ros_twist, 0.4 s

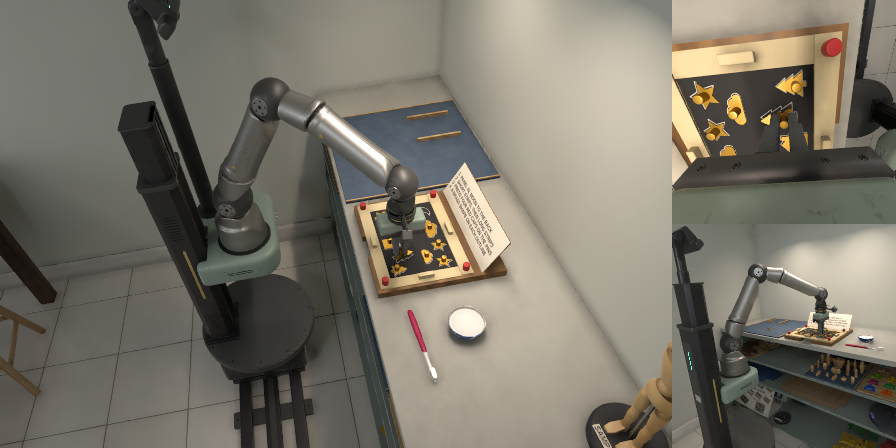R 459 -297 47, 0 0 -100, -100 2 0, 11. Base. Camera 232 -1123 1010, 6 70 -71, 98 -16 -8

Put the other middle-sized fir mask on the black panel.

twist: {linear: {x: 0.001, y: 0.001, z: -0.022}, angular: {x: 0.00, y: 0.00, z: 0.00}}
gripper: {position: 0.000}
cmd_vel: {linear: {x: 0.000, y: 0.000}, angular: {z: 0.000}}
